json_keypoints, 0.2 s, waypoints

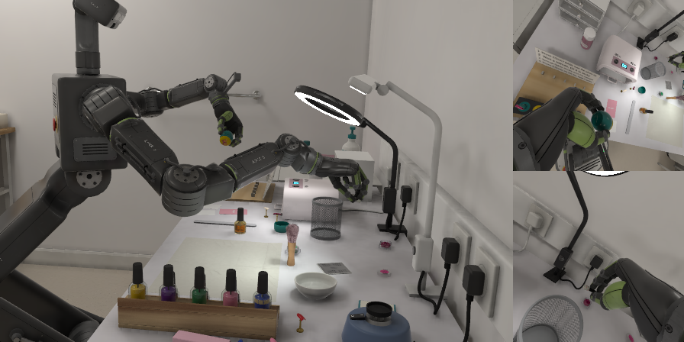R 612 -447 124, 48 -10 -87, 80 -36 48, 2, tips 15 38 125, 24 54 125, 6 56 125, -10 43 56, -22 42 51. L 450 45 208, -51 -70 -50, -75 8 65, 34, tips 16 -21 124, 24 -70 126, 7 -69 125, -10 -43 56, -22 -42 51. Base. Camera -149 -1512 455, 40 89 -21, 91 -41 3
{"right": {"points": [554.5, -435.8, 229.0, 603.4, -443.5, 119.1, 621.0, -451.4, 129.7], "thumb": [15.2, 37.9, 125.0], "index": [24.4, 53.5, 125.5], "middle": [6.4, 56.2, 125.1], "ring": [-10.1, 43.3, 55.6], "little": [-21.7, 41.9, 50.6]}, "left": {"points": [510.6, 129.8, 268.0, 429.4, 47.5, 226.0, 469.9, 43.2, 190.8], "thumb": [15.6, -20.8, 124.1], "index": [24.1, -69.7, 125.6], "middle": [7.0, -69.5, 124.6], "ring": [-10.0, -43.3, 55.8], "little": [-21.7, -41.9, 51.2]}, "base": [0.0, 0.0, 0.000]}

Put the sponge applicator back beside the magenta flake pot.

{"right": {"points": [566.5, -454.6, 217.1, 612.5, -460.3, 106.0, 627.7, -470.1, 114.6], "thumb": [18.8, 55.0, 118.9], "index": [21.7, 44.6, 121.9], "middle": [5.5, 50.5, 122.5], "ring": [-10.4, 42.7, 55.8], "little": [-21.3, 41.9, 50.6]}, "left": {"points": [514.0, 132.1, 263.2, 440.1, 41.0, 231.4, 466.6, 37.7, 203.0], "thumb": [18.6, -52.4, 114.0], "index": [22.6, -55.7, 121.9], "middle": [6.0, -54.4, 119.0], "ring": [-10.4, -42.9, 55.7], "little": [-21.2, -41.5, 51.4]}, "base": [0.1, 0.1, 0.000]}
